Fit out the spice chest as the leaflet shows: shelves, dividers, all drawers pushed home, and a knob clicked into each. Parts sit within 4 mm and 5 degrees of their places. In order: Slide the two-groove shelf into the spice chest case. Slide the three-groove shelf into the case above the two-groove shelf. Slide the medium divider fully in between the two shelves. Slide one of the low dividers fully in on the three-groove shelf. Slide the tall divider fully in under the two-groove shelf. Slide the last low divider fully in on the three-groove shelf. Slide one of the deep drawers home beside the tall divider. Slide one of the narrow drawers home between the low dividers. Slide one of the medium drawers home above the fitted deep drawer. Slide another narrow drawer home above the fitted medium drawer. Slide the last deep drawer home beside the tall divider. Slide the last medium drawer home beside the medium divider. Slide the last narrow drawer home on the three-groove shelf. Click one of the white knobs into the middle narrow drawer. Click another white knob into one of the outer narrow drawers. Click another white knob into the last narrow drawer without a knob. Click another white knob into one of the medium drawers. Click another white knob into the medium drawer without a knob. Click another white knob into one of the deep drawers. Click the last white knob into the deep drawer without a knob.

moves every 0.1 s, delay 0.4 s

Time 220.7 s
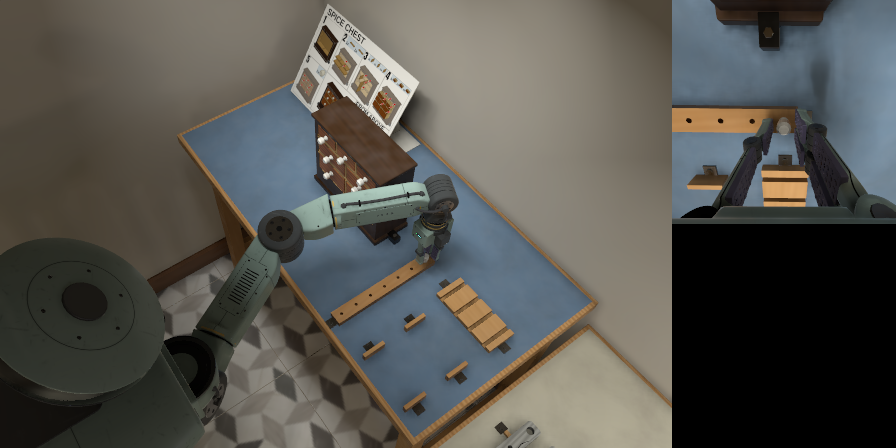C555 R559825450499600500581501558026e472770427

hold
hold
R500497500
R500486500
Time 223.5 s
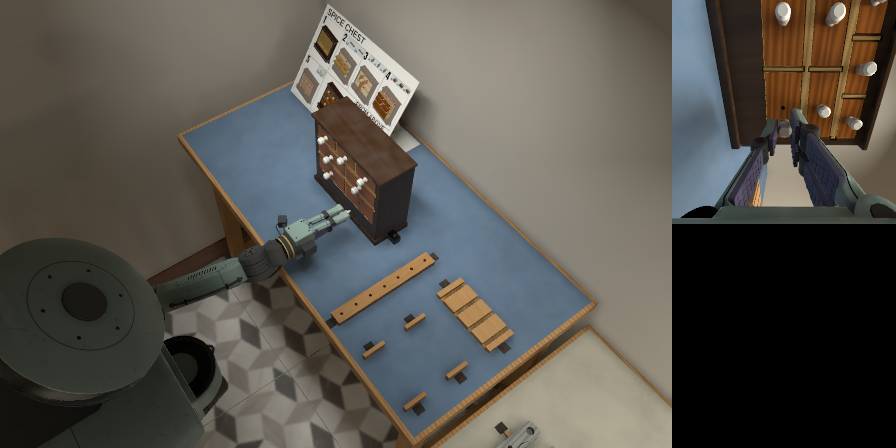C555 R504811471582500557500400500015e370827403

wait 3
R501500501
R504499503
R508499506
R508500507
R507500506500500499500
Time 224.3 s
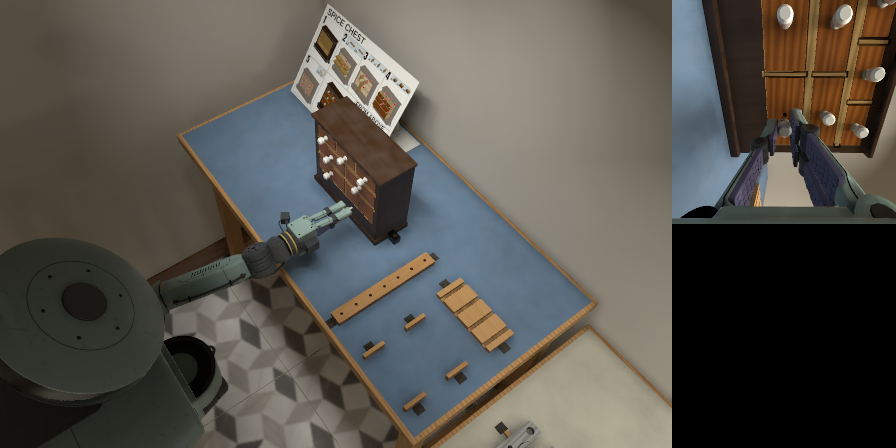C555 R505811473582501558501400500015e372827405

R507500504
R506500504
R506500504
R506500504
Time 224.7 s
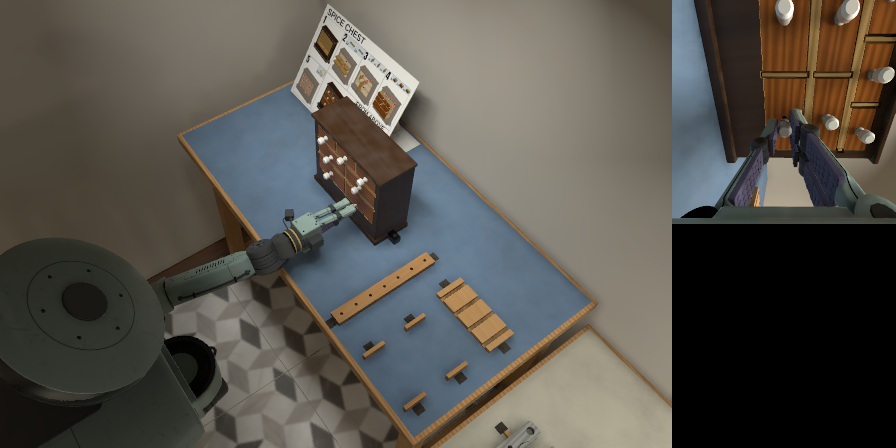C555 R508811475582501558501400500015e375827407

R506500504
R505500503
hold
R502500502
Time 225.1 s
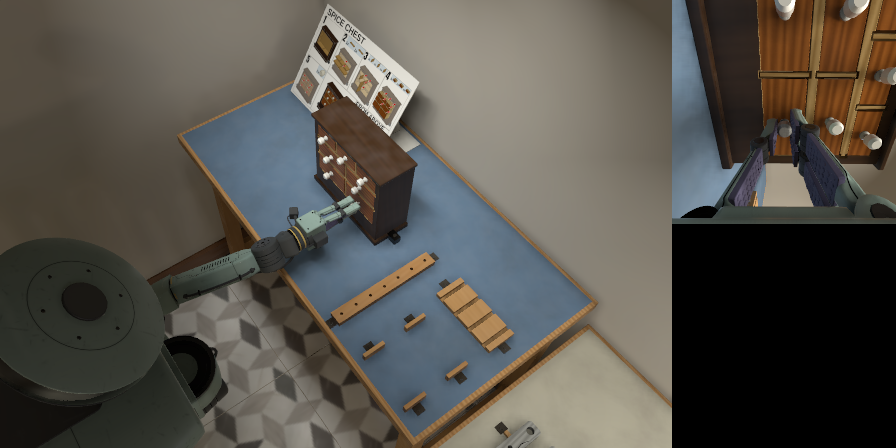C555 R511811477582500558500400500015e378828409

hold
hold
R500500500
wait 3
R501500500500500500512
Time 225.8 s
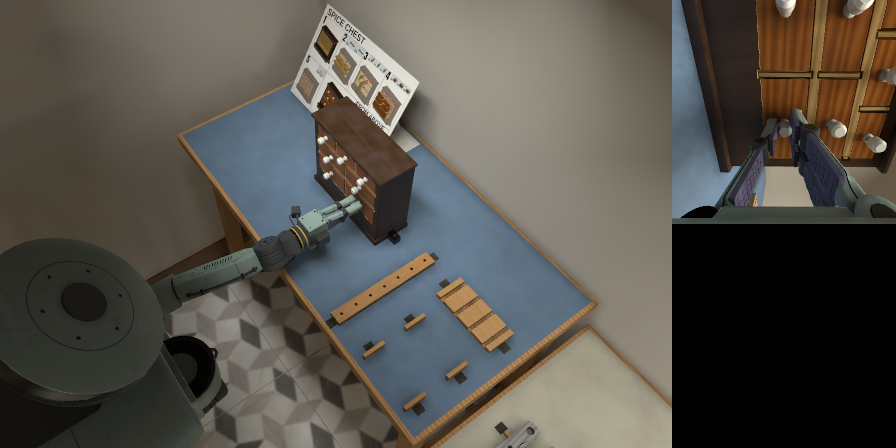C555 R512811478582500558500400500015e379829410

hold
hold
hold
R498500499
R490500494
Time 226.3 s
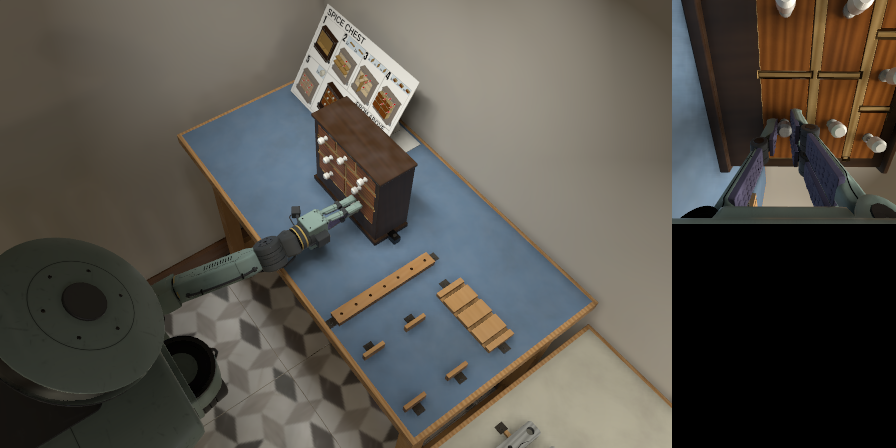C555 R512811478582500558500400500016e379829410

R481499486500500500540
R475494476500500500540
R475489468500500500540
R481481464500500500540
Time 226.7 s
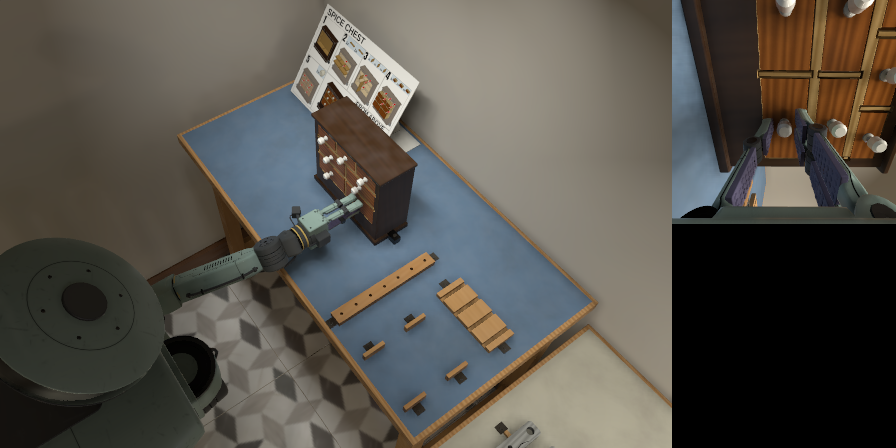C555 R512811478582500558500400500027e379829410

R487475461500500501540
R491476464500500501540
R494481471500500500540
R496488483500501500540
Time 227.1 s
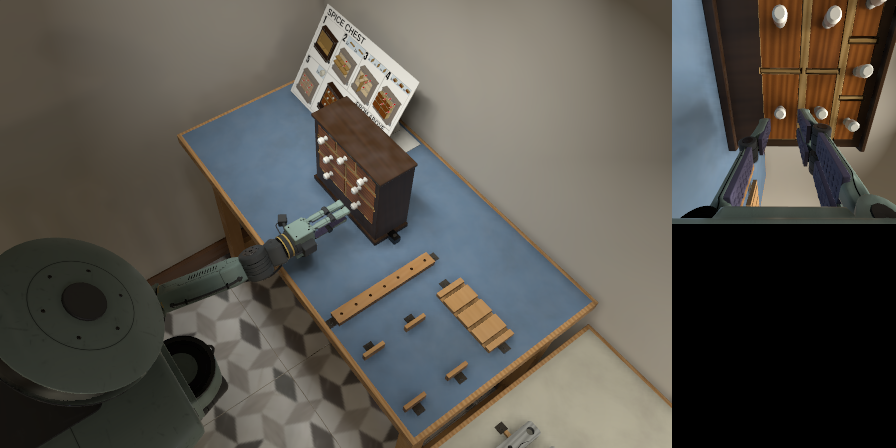C555 R502809469581500558500400500038e370828402

R499496495500501500540
R500499500500500500538
hold
hold
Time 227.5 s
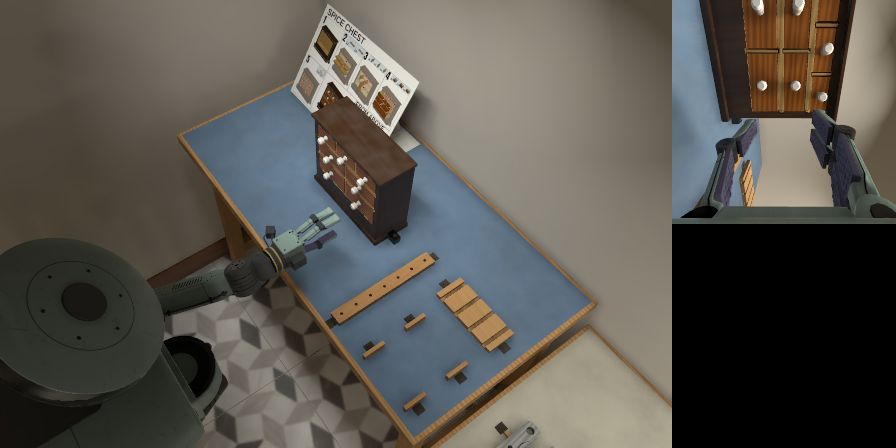C555 R498799454581500558500400500073e363823397

hold
hold
hold
hold
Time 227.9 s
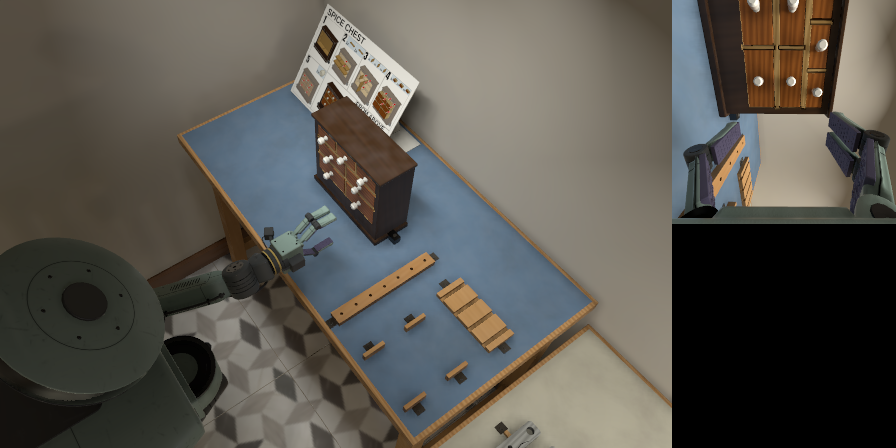C555 R497798452581501558500400501108e362822397

hold
hold
hold
hold
